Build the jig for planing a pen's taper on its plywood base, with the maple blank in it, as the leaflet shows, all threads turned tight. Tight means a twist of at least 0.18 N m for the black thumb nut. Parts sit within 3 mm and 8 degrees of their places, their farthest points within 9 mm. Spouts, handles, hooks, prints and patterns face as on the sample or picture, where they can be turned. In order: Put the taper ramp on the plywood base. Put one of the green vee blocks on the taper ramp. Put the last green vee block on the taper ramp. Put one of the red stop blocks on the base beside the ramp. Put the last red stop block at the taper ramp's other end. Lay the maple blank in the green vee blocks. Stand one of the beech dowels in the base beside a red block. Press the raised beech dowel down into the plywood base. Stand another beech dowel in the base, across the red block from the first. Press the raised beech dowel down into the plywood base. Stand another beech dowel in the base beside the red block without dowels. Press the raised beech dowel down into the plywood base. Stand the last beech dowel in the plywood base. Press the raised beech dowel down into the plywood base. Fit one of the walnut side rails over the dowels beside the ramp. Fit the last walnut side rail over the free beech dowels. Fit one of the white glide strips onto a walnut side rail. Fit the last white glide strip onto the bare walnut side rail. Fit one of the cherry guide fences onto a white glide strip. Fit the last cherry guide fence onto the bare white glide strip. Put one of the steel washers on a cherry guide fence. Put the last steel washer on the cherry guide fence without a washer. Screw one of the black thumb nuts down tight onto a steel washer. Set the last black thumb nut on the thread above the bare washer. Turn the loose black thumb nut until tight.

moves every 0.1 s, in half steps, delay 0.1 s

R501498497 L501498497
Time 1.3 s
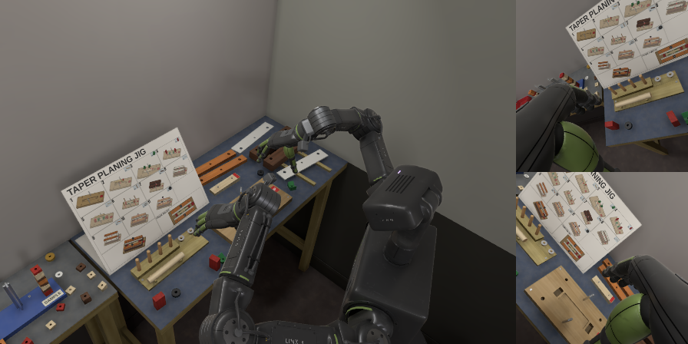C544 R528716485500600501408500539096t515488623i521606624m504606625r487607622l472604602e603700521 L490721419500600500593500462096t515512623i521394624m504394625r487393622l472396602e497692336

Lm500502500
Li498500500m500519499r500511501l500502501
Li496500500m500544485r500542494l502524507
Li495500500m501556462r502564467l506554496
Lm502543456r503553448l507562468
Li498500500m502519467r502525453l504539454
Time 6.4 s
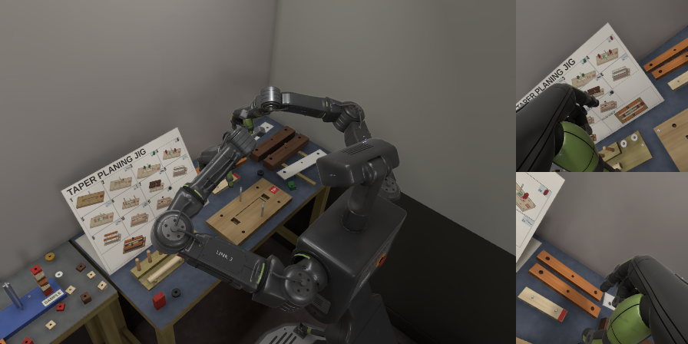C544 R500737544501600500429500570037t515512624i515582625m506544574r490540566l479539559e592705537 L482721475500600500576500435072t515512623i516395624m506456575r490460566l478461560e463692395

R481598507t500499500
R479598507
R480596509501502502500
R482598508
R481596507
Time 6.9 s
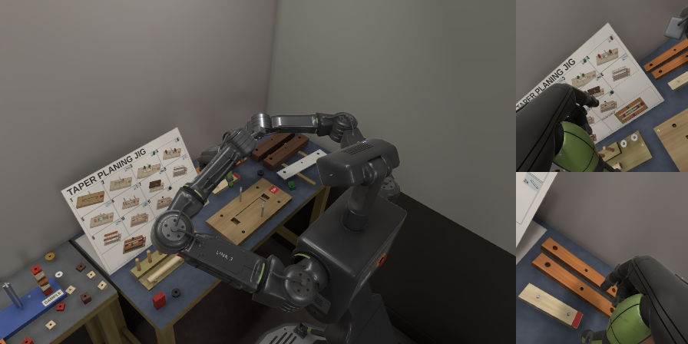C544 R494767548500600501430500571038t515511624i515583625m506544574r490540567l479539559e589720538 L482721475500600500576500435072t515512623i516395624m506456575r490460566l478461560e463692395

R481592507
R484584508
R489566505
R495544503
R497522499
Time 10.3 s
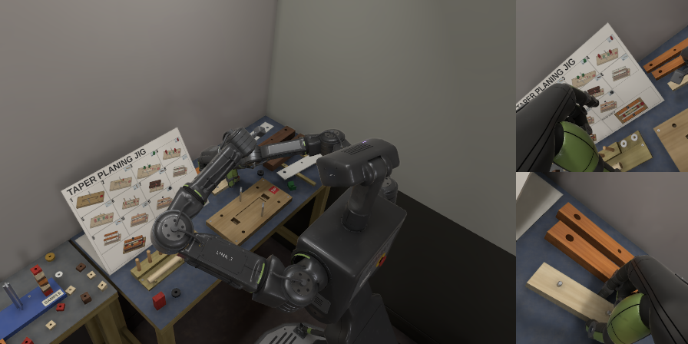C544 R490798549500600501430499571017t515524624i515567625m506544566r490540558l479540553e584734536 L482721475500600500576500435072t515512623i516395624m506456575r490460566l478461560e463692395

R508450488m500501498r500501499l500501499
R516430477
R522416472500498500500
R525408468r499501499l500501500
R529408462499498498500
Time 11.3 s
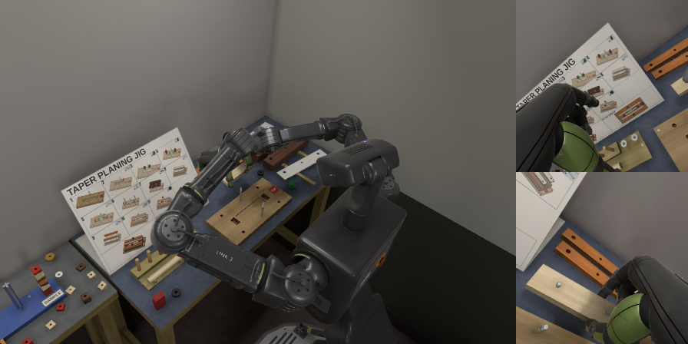C544 R505764529500600502427498568018t515524624i515567625m506545563r490542556l478542551e597718540 L482721475500600500576500435072t515512623i516395624m506456575r490460566l478461560e463692395

R555528428497496499500
R539562447
R523584469499498498500
R509590487e502540499
R502578495e496534497
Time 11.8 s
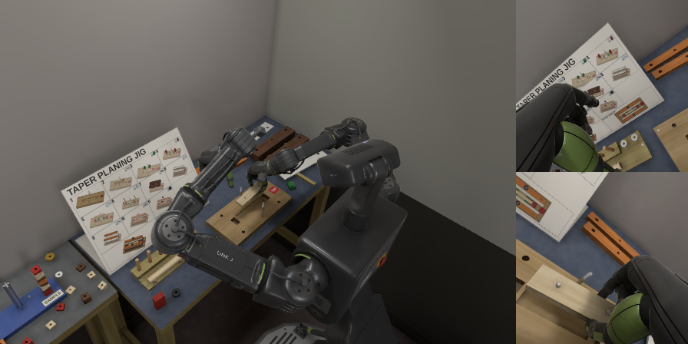C544 R516779515500600501425499566018t515524624i515567625m506545563r490542556l478542551e600726540 L482721475500600500576500435072t515512623i516395624m506456575r490460566l478461560e463692395

R501556497e496526497
R501534497
hold
hold
hold
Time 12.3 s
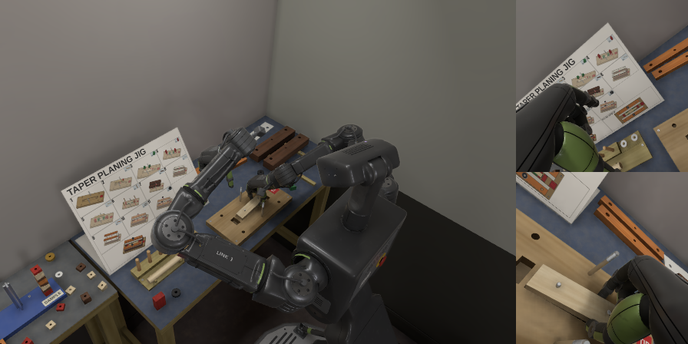C544 R516790515500600501425500566018t515524624i515567625m506545563r490542556l478542551e600730539 L482721475500600500576500435072t515512623i516395624m506456575r490460566l478461560e463692395

hold
R500500500497500504500
R500504500493500508500
R501504502493500510500
R503504501496500506500
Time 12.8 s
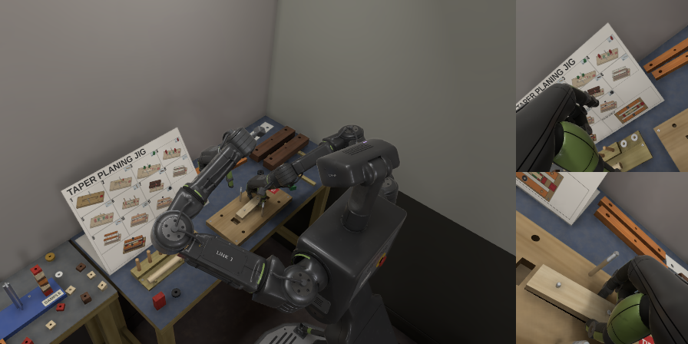C544 R516791515497600497425499566018t515524624i515567625m506545563r490542556l478542551e603731540 L482721475500600500576500435072t515512623i516395624m506456575r490460566l478461560e463692395

R501506497
R501508497
R499506498
R499506498
R501504497
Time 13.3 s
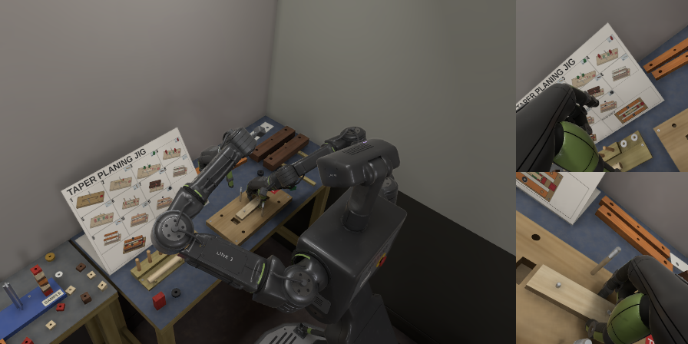C544 R516793515495600496425499566018t515524624i515567625m506545563r490542556l478542551e603733539 L482721475500600500576500435072t515512623i516395624m506456575r490460566l478461560e463692395

hold
hold
hold
Rt500514496r500501500
R502500499
hold
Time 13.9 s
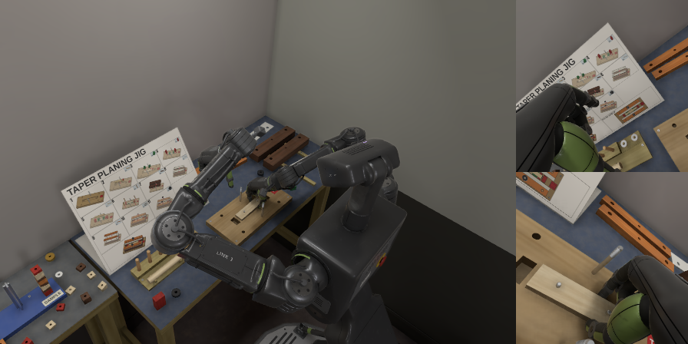C544 R516794515495600496425499566017t515524624i515567625m506545563r490543556l478542551e603733539 L482721475500600500576500435072t515512623i516395624m506456575r490460566l478461560e463692395

R502500499
hold
R501498497
R502498499
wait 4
Rt500514497i502487497 L502498495t500499500i500501500
Rt500507499i501494499 L509498476500498500500t500488501i500511501
Rt500499500i500501500 L514500454500494500500
Rt500498500i500502500 L522510433500490500500t500485501i500515501
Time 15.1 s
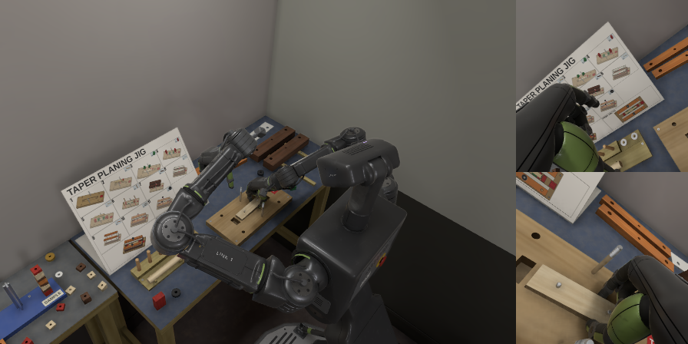C544 R516794515495600496425499566018t515523624i515567625m506545563r490543556l478542551e603733539 L483722472500600500577500436063t515506624i516401625m506456575r490460566l478461560e462692392

R501496497t500496500i500504500 L524528423500490500500t500487500i500514500e494496450
R502478499t500494500i500508500m500499503r500499502l500499502 L517560441500492500500t500494501i500507501m500500499e494502454
R504458503t500495500m500498507r500497504l501498503 L511592466t501481499i501519499m500500497r500499498l501499498e489526476
R513440518500504500500t500498500m500498508r500498507l501498505 L507606481499498498500t500495500i500505500m500500499r500500499l501500500e484546494
R527430534501508497500i500501500m500499507l500499503 L506608489t501480497i501520497m500500498r500500498l501500498e484554503
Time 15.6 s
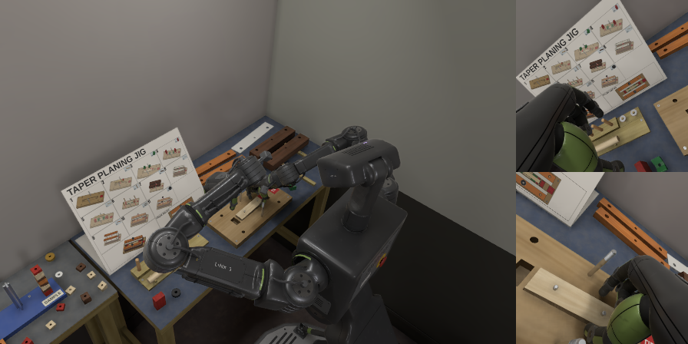C544 R516790515495600497425498566027t515517624i515575625m506544565r490542558l478541553e604731540 L487735458500600500581500441039t515491625i516417626m506456574r490460566l478461559e460694384

R536426545501512497500m500500505r500500504l500500502 L504606489500498500500t499505500i499493500m500500502r500500501l500500501e487554506
R542428553501514497500l500500502 L505606487e490554507
R548444561503516496500m500501502r500500502 L505604487t499510501
R554462570503518496500r500500502 L505606487500498500500
R558480577503520496500l501500502 L503604488
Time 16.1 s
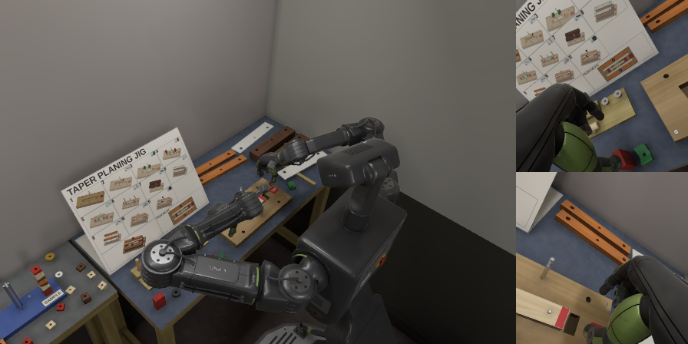C544 R528771531497600499435499576027t515517624i515576625m506543574r490541565l478539557e621721539 L488768455500600500581500442036t515488624i515418625m506456575r490460566l479461560e456714385

R556494578503520496500 L504594489e497558508
R554498574503518496500e529500495 L503572492e501542506
R551498567501516497500e544498486 L502550495e502532504
R542498553502514499500 L500526496e501514502
R529498535502510499500 Le500502500
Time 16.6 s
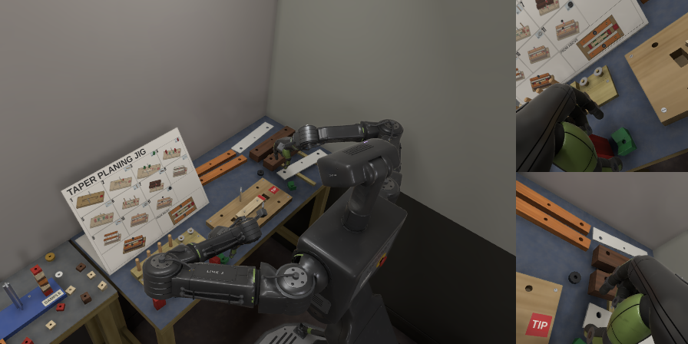C544 R543769552500600500449500586028t515517624i515576625m506544574r490541566l479539559e634720536 L489789453500600500582499443037t515488624i515418625m506456575r490460566l479461560e456724386

R514498516
L500498496500498500500
hold
hold
hold
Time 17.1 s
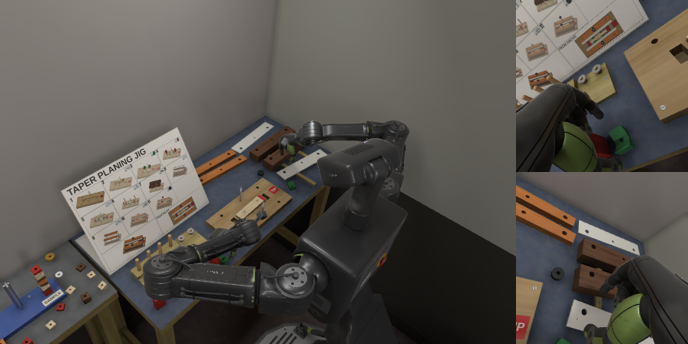C544 R546770556500600501451499587028t515517624i515576625m506544574r490541566l479539559e636720535 L489789453500600500582500443037t515488624i515418625m506456575r490460566l479461560e456724386

hold
hold
R498496496 L501496497
hold
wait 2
L504516503t500494500i500505500
